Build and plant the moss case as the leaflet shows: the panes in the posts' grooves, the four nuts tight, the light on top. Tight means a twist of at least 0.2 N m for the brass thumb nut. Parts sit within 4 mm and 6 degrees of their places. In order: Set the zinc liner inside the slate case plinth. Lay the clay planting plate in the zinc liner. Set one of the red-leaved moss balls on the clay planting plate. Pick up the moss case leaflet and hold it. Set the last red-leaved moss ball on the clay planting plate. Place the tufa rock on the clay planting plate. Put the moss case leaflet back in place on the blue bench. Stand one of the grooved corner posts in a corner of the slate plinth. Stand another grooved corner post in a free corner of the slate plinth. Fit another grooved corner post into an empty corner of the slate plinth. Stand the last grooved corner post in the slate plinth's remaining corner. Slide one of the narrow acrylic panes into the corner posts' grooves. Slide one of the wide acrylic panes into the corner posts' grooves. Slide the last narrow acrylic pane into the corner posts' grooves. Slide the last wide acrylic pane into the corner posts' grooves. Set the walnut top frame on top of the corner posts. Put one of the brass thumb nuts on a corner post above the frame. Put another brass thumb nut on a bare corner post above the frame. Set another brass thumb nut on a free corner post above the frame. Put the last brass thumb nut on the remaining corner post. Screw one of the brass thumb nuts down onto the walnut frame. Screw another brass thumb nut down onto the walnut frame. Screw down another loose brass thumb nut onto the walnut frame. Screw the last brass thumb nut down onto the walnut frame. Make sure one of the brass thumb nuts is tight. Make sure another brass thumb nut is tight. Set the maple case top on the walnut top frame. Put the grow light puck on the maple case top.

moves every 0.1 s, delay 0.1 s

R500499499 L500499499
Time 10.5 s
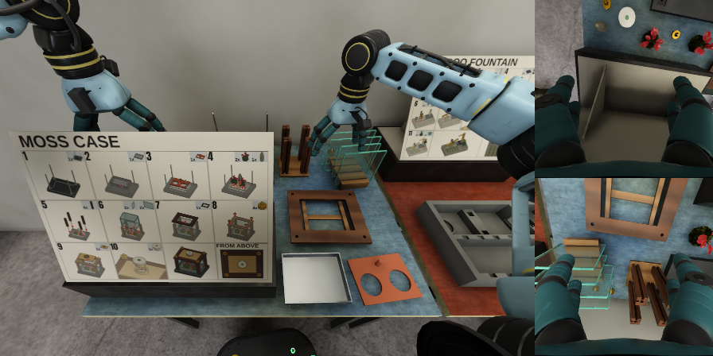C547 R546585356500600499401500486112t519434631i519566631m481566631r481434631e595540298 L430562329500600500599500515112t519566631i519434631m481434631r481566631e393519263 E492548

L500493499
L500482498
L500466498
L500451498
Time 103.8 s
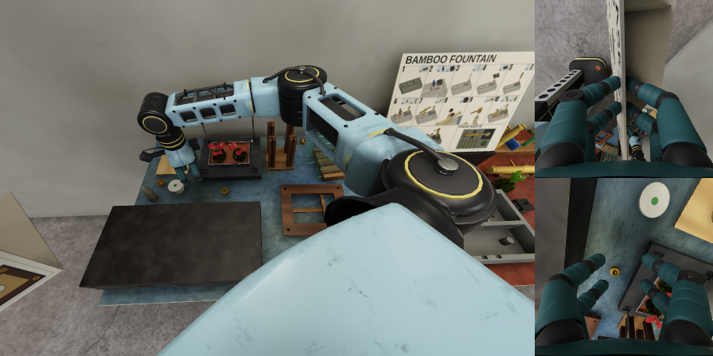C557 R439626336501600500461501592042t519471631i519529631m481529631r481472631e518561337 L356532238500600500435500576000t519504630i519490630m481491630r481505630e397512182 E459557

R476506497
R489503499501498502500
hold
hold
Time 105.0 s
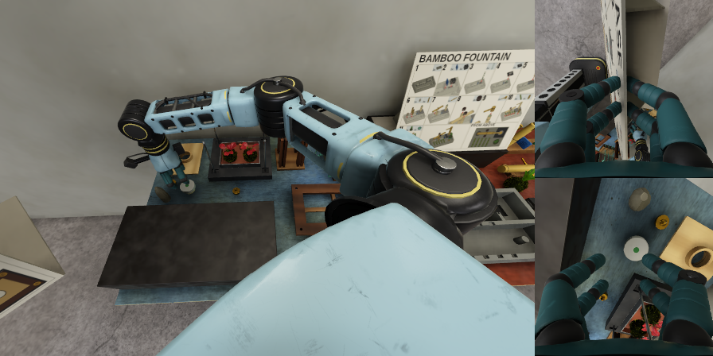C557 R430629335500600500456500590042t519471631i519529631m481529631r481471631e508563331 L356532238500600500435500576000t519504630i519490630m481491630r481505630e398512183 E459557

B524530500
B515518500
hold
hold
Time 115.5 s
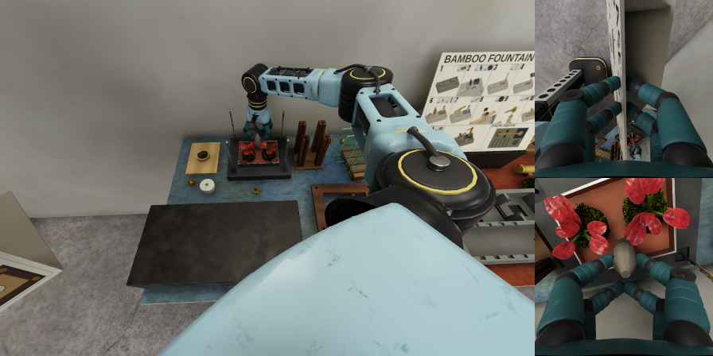C557 R492637388500600500403500523020t519483630i519519631m481506626r481495627e550562341 L356532238500600500435500576000t519504630i519490629m481491630r481505630e396512182 E459557

Rt500498500i500502500m500502500r500498500
R501501500t500496500i500504500m500504500r500496500
Rt500492500i500507500m500511502r500487502
Rt500491500i500507500m500514503r500485503
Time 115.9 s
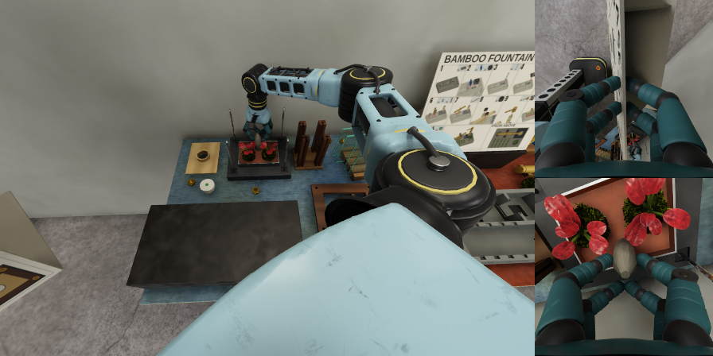C557 R492637388500600500403500523026t519480631i519522631m481508627r481493627e549562341 L356532238500600500435500576000t519504630i519490629m481491630r481505630e396512182 E459557

Rt500496500i500502500m500513503r500486503
Rm500509502r500491502
R501494499m500506501r500494501
R501484499
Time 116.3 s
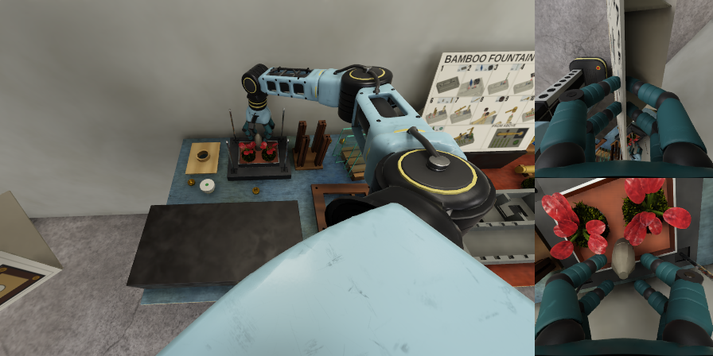C557 R492637388500600500403500523038t519473631i519527631m481522630r481478630e550562340 L356532238500600500435500576000t519504630i519490629m481491630r481505630e396512182 E459557

R501475499
R501471499
R501475499
R501484499
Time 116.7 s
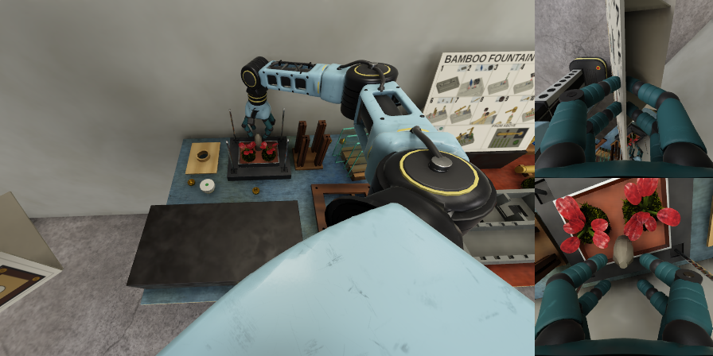C557 R492631388500600500403500524037t519473631i519526631m481525631r481475631e551560340 L356532238500600500435500576000t519504630i519490629m481491630r481505630e396512182 E459557

hold
hold
hold
hold
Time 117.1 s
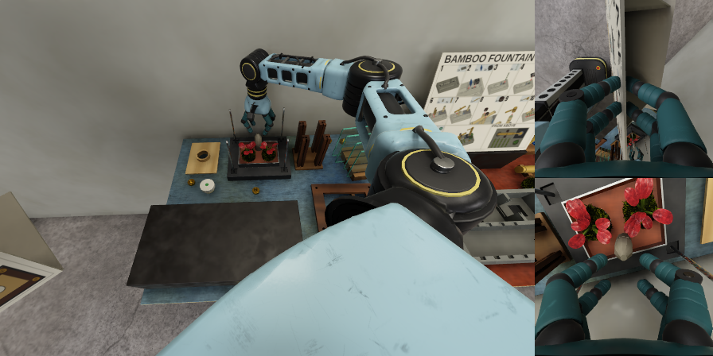C557 R492627388500600500403500523037t519473631i519526631m481525631r481475631e552559341 L356532238500600500435500576000t519504630i519490629m481491630r481505630e396512182 E459557

L509501510500502500500
L517503521500504500500
L525506534500506500500
L530507541500507500500
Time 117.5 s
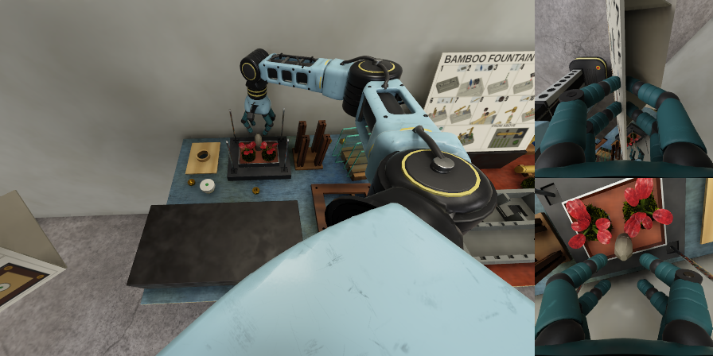C557 R492627388500600500403500523037t519473631i519526631m481525631r481475631e552559341 L358532240500600500437500577000t519504630i519490629m481491630r481505630e396512183 E459557

L532507545501507500500
L534508546501507500500e503490525
L535508546501508500500
L536508545501508500500
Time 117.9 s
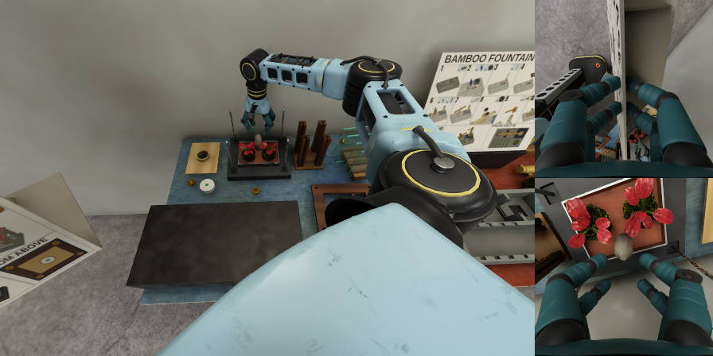C557 R492627388500600500403500523037t519473631i519526631m481525631r481475631e552559340 L367535254500600499443500582000t519504630i519490629m481491630r481505630e396510189 E459557

L538507542501509500500
L541506540501509499500
L545505536501509499500
L548504532500509499500e509491524
